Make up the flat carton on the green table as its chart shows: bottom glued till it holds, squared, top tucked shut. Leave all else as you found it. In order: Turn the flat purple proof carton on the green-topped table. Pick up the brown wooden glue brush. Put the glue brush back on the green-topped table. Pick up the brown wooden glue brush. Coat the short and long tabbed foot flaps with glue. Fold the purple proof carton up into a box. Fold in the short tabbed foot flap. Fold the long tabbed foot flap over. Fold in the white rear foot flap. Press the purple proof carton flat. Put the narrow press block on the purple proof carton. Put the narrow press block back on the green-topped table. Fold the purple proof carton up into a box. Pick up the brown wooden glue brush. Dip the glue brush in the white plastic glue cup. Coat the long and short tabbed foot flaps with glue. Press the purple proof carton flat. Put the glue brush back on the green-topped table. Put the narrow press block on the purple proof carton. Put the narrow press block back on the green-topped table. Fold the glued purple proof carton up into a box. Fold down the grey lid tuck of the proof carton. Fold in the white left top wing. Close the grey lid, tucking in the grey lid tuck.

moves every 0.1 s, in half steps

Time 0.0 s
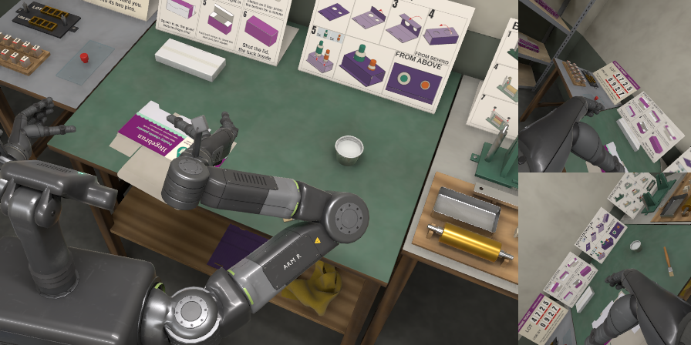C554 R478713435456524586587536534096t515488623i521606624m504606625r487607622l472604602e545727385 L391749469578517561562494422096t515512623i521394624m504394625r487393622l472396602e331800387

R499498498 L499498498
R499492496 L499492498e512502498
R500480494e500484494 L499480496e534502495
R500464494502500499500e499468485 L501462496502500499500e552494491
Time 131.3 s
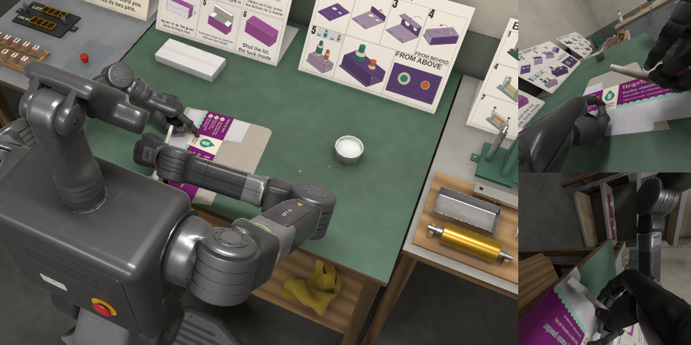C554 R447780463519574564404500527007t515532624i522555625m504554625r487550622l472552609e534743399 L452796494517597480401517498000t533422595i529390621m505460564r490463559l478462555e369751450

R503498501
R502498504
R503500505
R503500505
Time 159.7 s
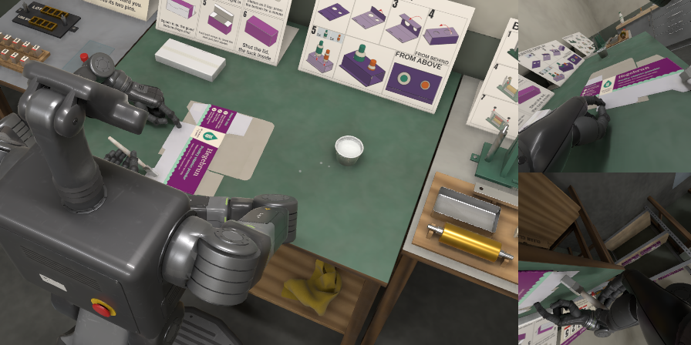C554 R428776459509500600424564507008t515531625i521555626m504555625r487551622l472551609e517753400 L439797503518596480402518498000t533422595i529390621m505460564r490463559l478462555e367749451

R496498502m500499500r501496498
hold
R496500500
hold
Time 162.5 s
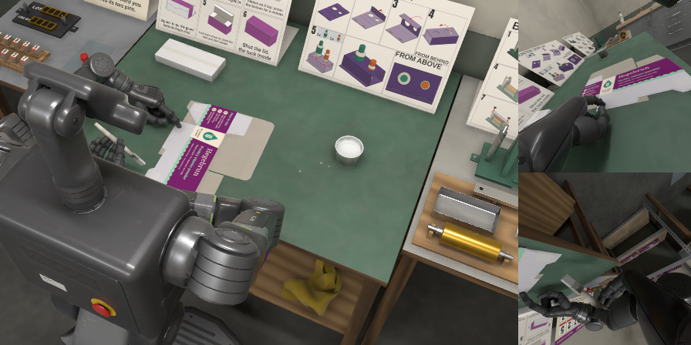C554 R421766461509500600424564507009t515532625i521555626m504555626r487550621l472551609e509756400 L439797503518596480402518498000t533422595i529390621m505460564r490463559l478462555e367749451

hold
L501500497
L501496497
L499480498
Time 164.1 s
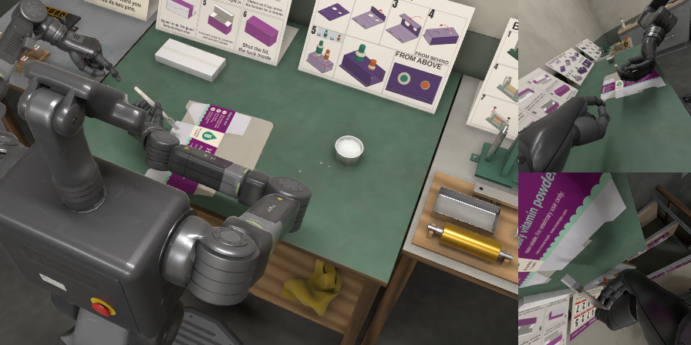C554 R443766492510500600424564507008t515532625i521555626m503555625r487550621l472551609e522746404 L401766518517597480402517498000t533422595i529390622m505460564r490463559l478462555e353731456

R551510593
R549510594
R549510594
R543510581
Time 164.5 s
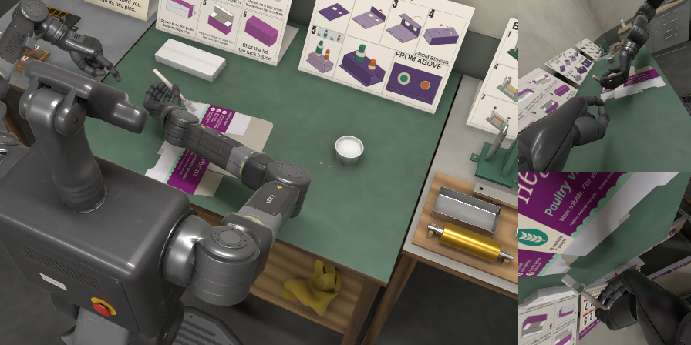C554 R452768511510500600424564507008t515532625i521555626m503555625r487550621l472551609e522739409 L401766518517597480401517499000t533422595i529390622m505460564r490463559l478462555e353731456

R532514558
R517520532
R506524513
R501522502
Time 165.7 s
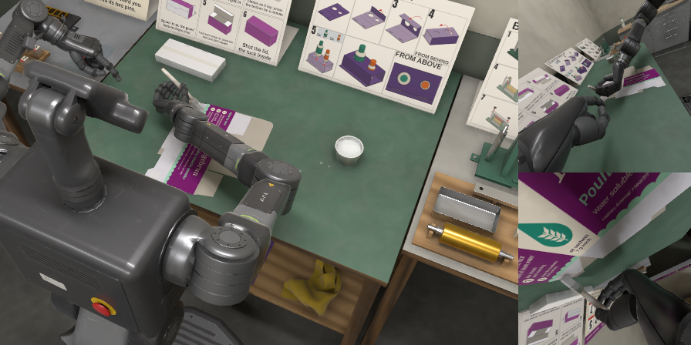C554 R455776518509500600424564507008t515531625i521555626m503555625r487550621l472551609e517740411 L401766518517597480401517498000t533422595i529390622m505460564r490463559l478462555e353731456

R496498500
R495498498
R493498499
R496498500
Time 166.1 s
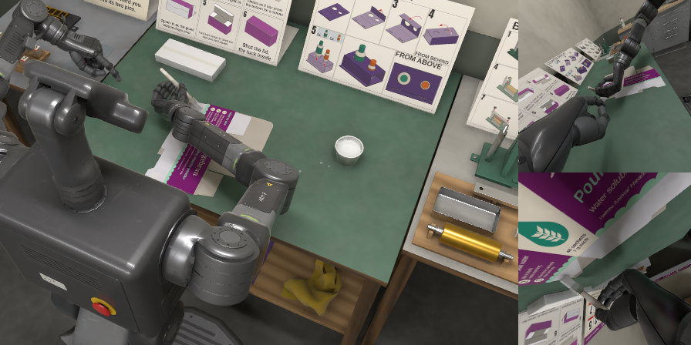C554 R454776518509500600424564507008t515531625i521555626m503555625r487550621l472551609e516740411 L401766518517597480401517498000t533422595i529390622m505460564r490463559l478462555e353731456

R496496500
R496498500
R496498500
R496498500
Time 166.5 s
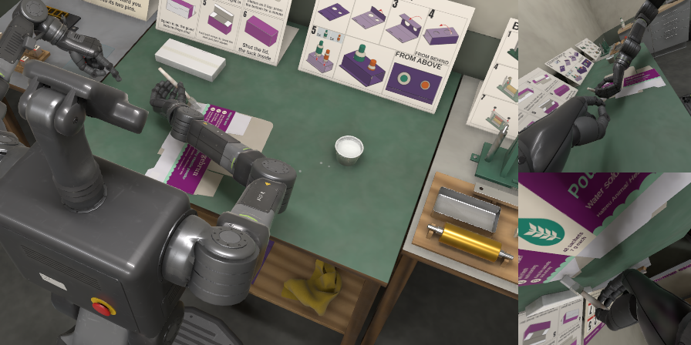C554 R453776519509500600424564507008t515531625i521555626m503555625r487550621l472551609e514740412 L401766518517597480401517498000t533422595i529390622m505460564r490463559l478462555e353731456

R495496498
R495496498
R496498500
R496498500
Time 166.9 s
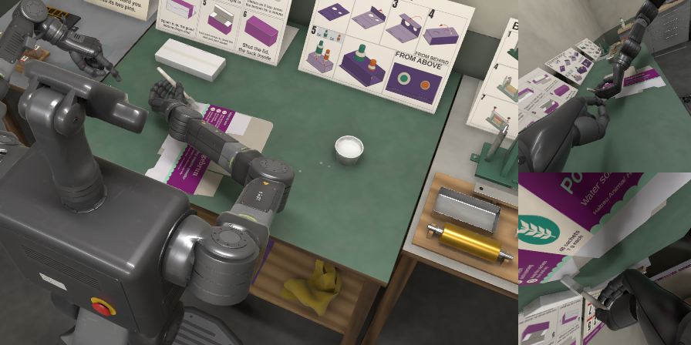C554 R452776519509500600424564507008t515531625i521555626m503555625r487550621l472551609e513740412 L401766518517597480401517498000t533422595i529390622m505460564r490463559l478462555e353731456

hold
hold
hold
hold
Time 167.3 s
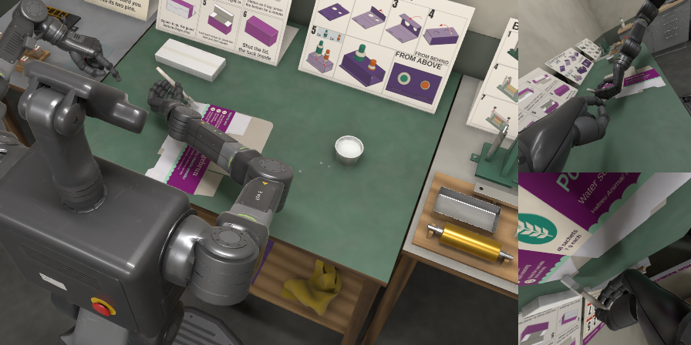C554 R451776519509500600424564507008t515531625i521555626m503555625r487550621l472551609e513740412 L401766518517597480401517498000t533422595i529390622m505460564r490463559l478462555e353731456

Ri500490496m501497499r500499500
R503498496
L503496496
hold
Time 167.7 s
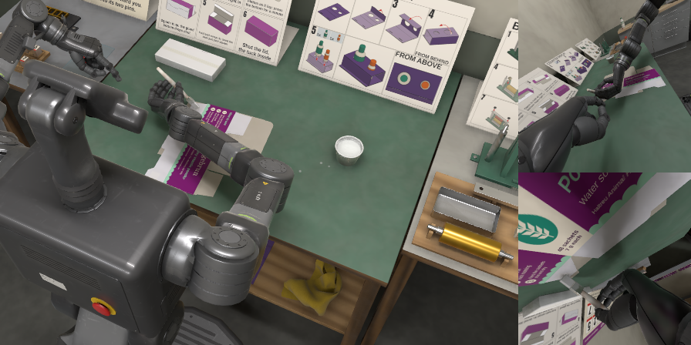C554 R451776519509500600424564507008t515531625i522555626m504555626r487550622l472551609e513740412 L401766518517597480401517498000t533422595i529390622m505460564r490463559l478462555e353731456

hold
hold
R500490496
R498484496
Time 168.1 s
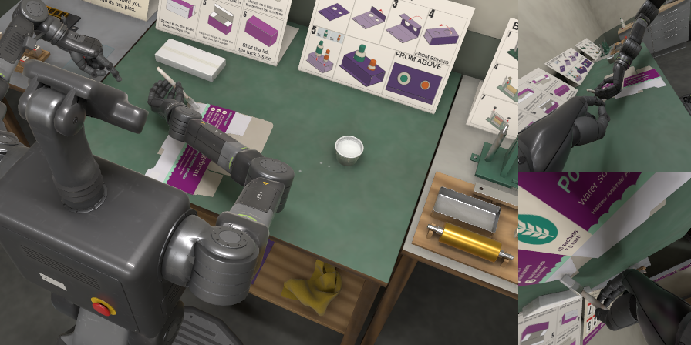C554 R451775519509500600424564507008t515532625i522555626m504555626r487550622l472551609e513740412 L401766518517597480401517498000t533422595i529390622m505460564r490463559l478462555e353731456

R499478498
R498474496
R500460480
R498446463
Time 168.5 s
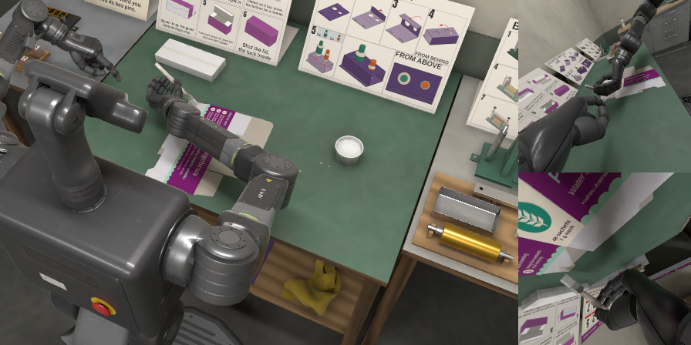C554 R451770517509500600424564507008t515532625i522555626m504555626r487550622l472551609e515737413 L401766518517597480401517498000t533422595i529390622m505460564r490463559l478462555e353731456

R499436452r501498499
R503438450500502500500
R519458451494510510500
R535480452490520520500
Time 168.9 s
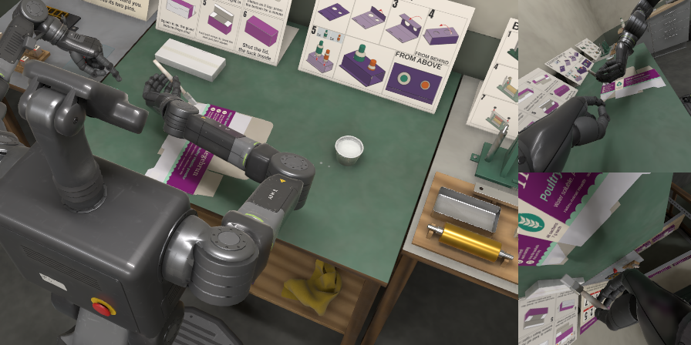C554 R453760508513503599422562508008t516532625i522555626m504555626r488550621l472551609e524735411 L401766518517597480401517498000t533422595i529390622m505460564r490463559l478462555e353731456

R548496453485526529500 L501498497
R550500452485528529500
R553498453485528529500
R550500452484528527500
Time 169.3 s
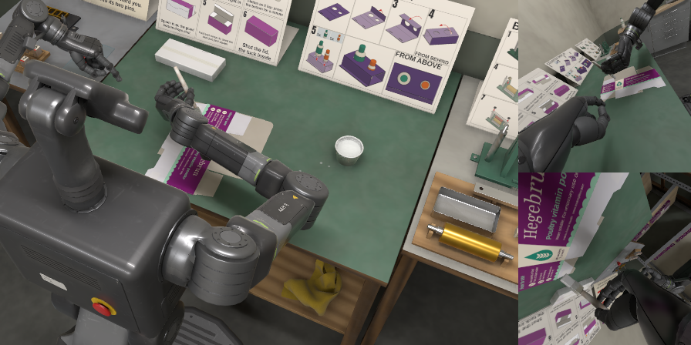C554 R463761499528517594413547517008t516532625i522555626m504555626r488550621l472551609e530741404 L401766518517597480401517498000t533422595i529390622m505460564r490463559l478462555e353731456

R551498454484528527500
R550500452483528530500
R551498454483528530500
R553498453485528529500
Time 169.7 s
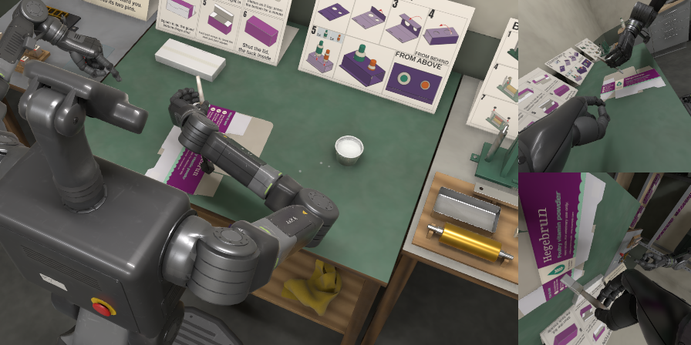C554 R473762490540534585410532529008t516532625i522555626m504555626r488550621l472551609e535746396 L401766518517597480401517498000t533422595i529390622m505460564r490463559l478462555e353731456

R553498453484528527500
R553500453484528527500
R554498455482528528500
R552500455485528529500
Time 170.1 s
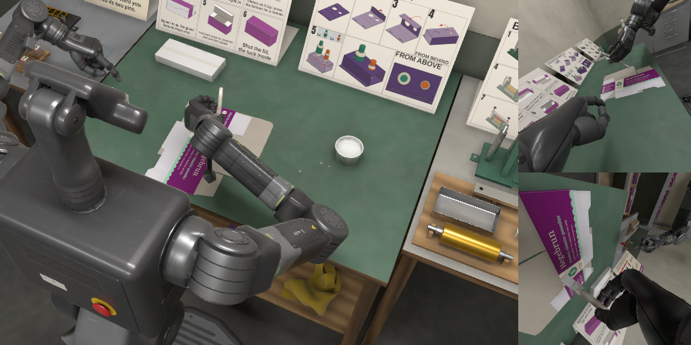C554 R483763481546551573412519543008t516532625i522555626m504555626r488550621l472551609e539749389 L401766518517597480401517498000t533422595i529390622m505460564r490463559l478462555e353731456

R554498455485528529500
R553500453484528527500
R556498454482528528500
R554500455482528528500
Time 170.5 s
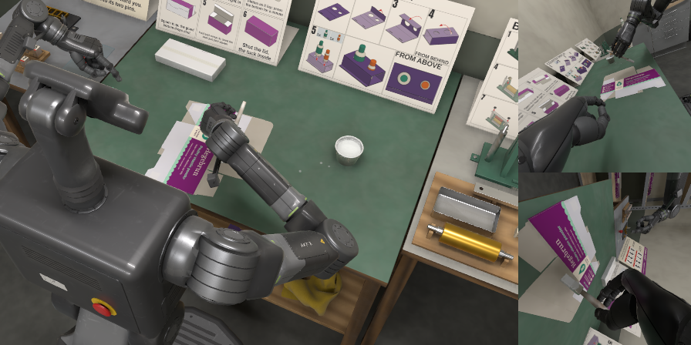C554 R493764472547567558418508557008t516532625i522555626m504555626r488550621l472551609e543751381 L401766518517597480401517498000t533422595i529390622m505460564r490463559l478462555e353731456

R555500456483528530500t502515496m500497498
R556498454485528529500
R557500453484528527500
R556500454484528527500
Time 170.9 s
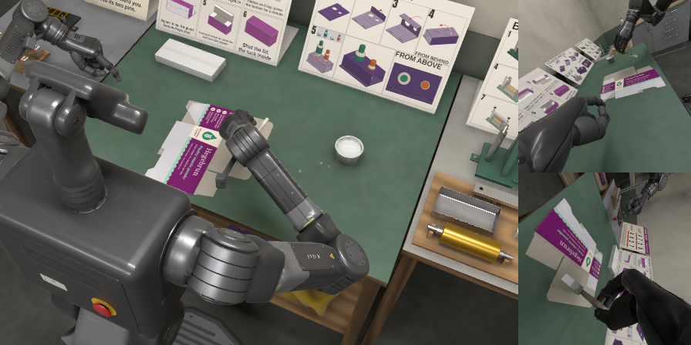C554 R503764463542580542429500570008t516531625i522555626m504554625r488549621l472551609e548752373 L401766518517597480401517498000t533422595i529390622m505460564r490463559l478462555e353731456

R556500456482528528500
R556500456483528530500
R556500456483528530500
R558502455483528530500
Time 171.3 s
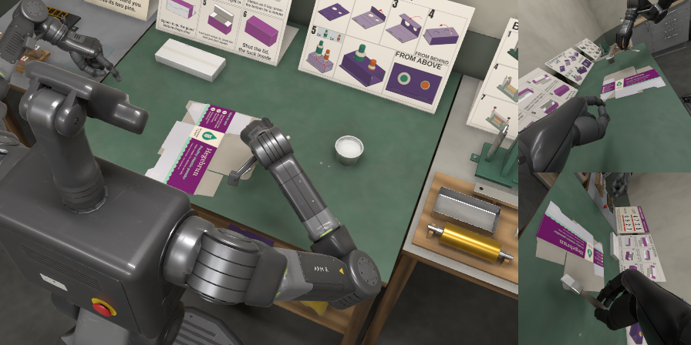C554 R514765454531592526444496583008t516531625i522555626m504554625r488549621l472551609e552751364 L401766518517597480401517498000t533422595i529390622m505460564r490463559l478462555e353731456

R558502455482528528500
R558502455484526527500
R560502454484528527500
R560504454484528527500
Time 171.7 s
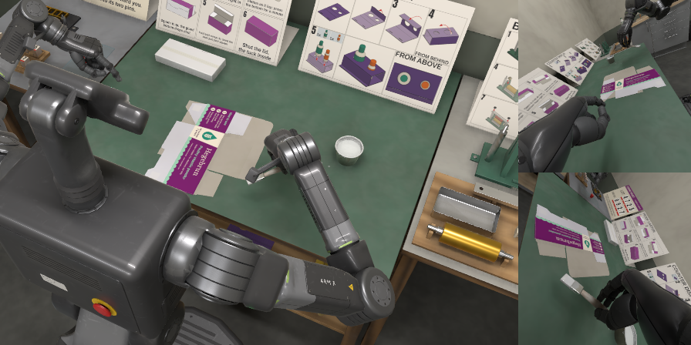C554 R524766445517598512460496592008t516531625i522555626m504554625r488549621l472551609e557749354 L401766518517597480401517498000t533422595i529390622m505460564r490463559l478462555e353731456

R560510454484526527500
R561520456485522525500
R556528460489518519500
R551536467493512512500
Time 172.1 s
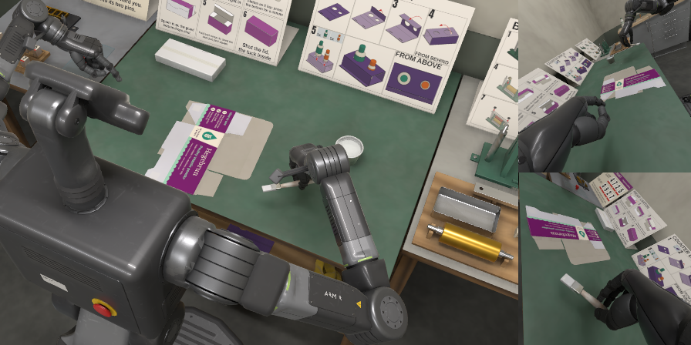C554 R534771437503600502474499597008t516531625i522555626m504554625r488549621l472551609e560745343 L401766517517597480401517498000t533422595i529390622m505460564r490463559l478462555e353731456

R543540473494508507500
R540546477497504504500
R537548480
R535552481
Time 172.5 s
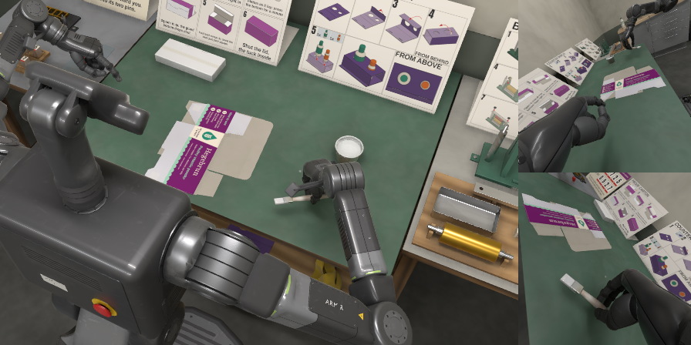C554 R542779433500600500476500597008t516531625i522555626m504554625r488549621l472551609e560744335 L401766517517597480401517498000t533422595i529390622m505460564r490463559l478462555e353731456

R534550484
R532550483
R523536489
R510522493
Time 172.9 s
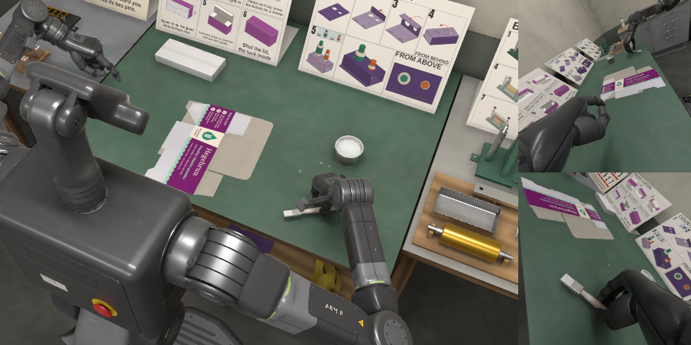C554 R547788430500600500476500597008t516531625i522555626m504554625r488549621l472551609e560744330 L401766517517597480401517498000t533422595i529390622m505460564r490463559l478462555e353731456

R502512499
R497512499
R499512498
R499512498
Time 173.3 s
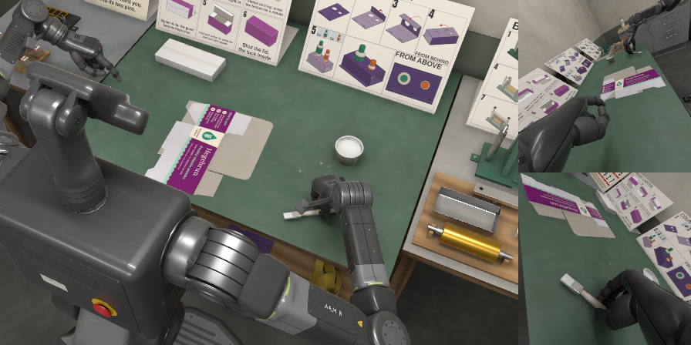C554 R547791430500600500476500597008t516531625i522555626m504554625r488549621l472551609e559745330 L401766517517597480401517498000t533422595i529390622m505460564r490463559l478462555e353731456

hold
Rt501516495i498489496m500499500
hold
hold
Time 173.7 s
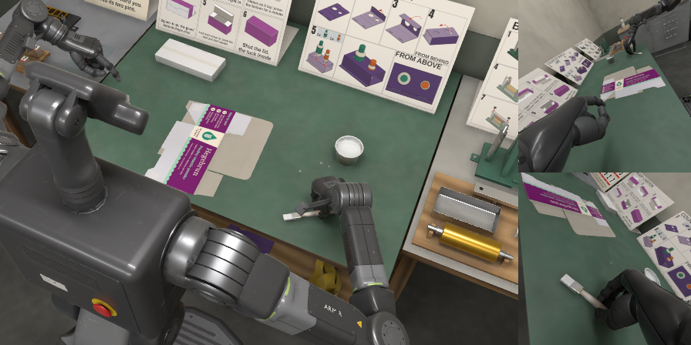C554 R547791430501600500476500597008t516532625i522555626m504554625r488549621l472551609e559745330 L401766517517597480401517498000t533422595i529390622m505460564r490463559l478462555e353731456

hold
R500500500
hold
hold
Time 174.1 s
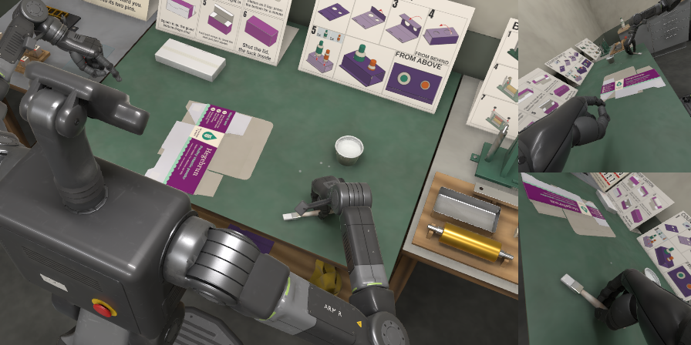C554 R547791430501600500476500597008t516532625i521555626m504554625r488549621l472551609e559745330 L401766517517597480401517498000t533422595i529390622m505460564r490463559l478462555e353731456

R500500500t500508498i499494498r500499500
Rt500499500i500499500m500499500r500500501
Ri500501500m500501500r500501500l500501500
Rt500499500i500502500m500502500r500502500l500502500
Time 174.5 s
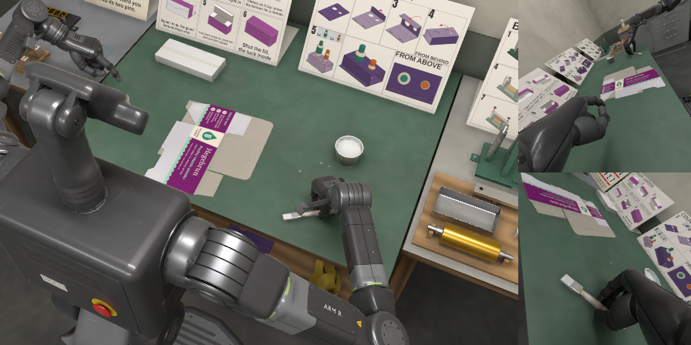C554 R547791431501600500476500597011t516529625i521556626m504555625r488550621l472551609e559745330 L401766517517597480401517498000t533422595i529390622m505460564r490463559l478462555e353731456

Rt500499500i500502500m500503500r500504500l500503500
Rt500498500i500503500m500504500l500504500
Rt500493499i500513500m500510500r500514500l500512500
Rt499491499i500517499m500511500r500512500l500515500
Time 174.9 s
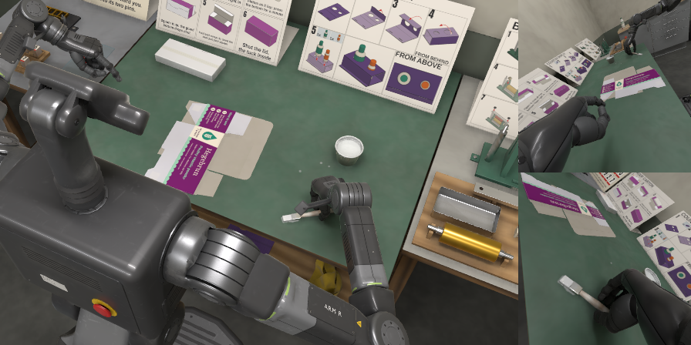C554 R547791431500600500476500597023t516525625i521563626m504563625r488559621l472560609e559745330 L401766517517597480401517498000t533422595i529390622m505460564r490463559l478462555e353731456

Rt499494499i499515498
Rt499500500i499509498r500507500l500507500
Rt500504500i500499500
Ri500495501
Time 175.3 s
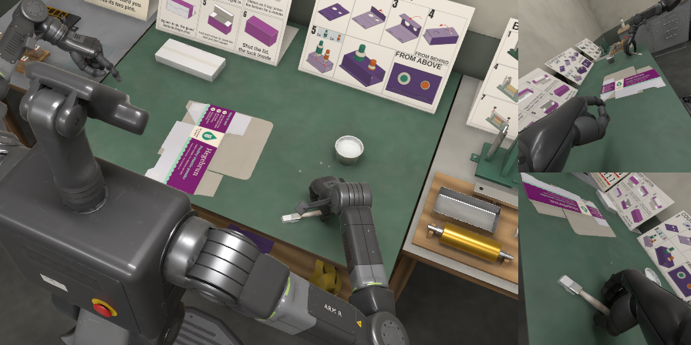C554 R547792431500600500476500597032t515524624i521573625m504568625r488568621l472570609e559745330 L401766517517597480401517498000t533422595i529390622m505460564r490463559l478462555e353731456

Rt500504500i500502501
Rt500508498i500501500m500498499
Rt501513497i500498499m500497499
Rt501513497i500494499m500497499
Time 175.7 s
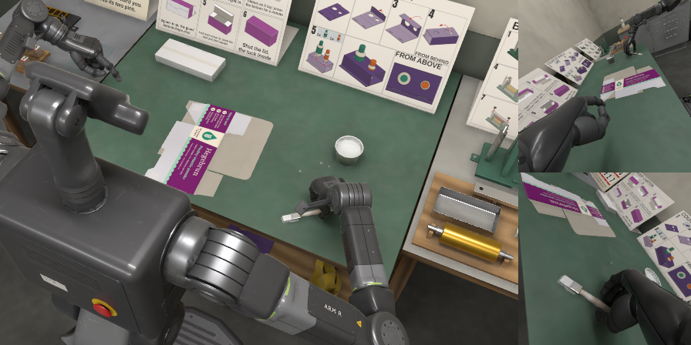C554 R547792431500600500476500597020t516534622i521571625m504566624r488569621l472570609e559745330 L401766517517597480401517498000t533422595i529390622m505460564r490463559l478462555e353731456

hold
Rt499489503i500499501m500503501
Rt499487503i500503501m500503501
R500496500
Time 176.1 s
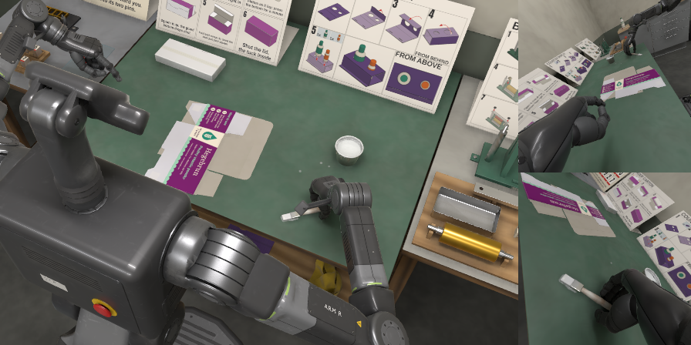C554 R547792431500600500476500597026t515528624i521570625m504568625r488569621l472570609e559745330 L401766517517597480401517498000t533422595i529390622m505460564r490463559l478462555e353731456

R499484498i500499500
R499468498501500502500
R497450499505502502500t500499500
R496440500512504506500
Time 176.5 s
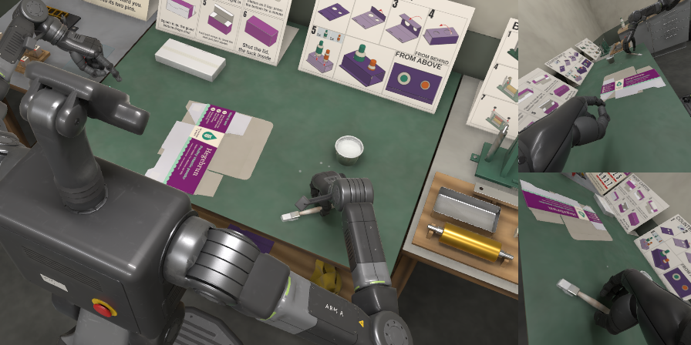C554 R546785431500600502477498597028t515526624i521569625m504568625r488569621l472570609e560744330 L401766517517597480401517498000t533422595i529390622m505460564r490463559l478462555e353731456

R489430501520508508500
R486426502524510513500
R483424501528510513500
R484430503528510513500
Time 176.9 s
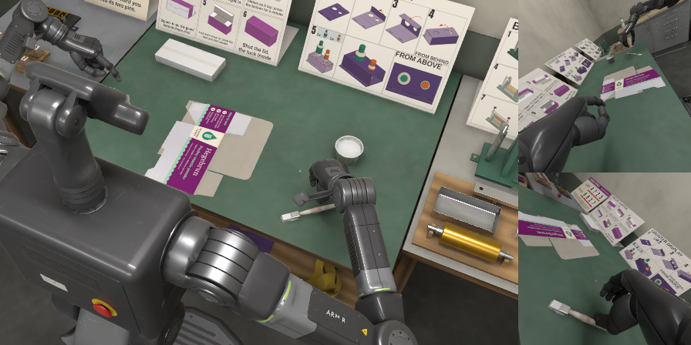C554 R543771432493598518484481597028t515525624i521569625m504568625r488569621l472570609e561740325 L401766517517597480401517498000t533422595i529390622m505460564r490463559l478462555e353731456

R489454501520508508500
hold
R500496500
hold
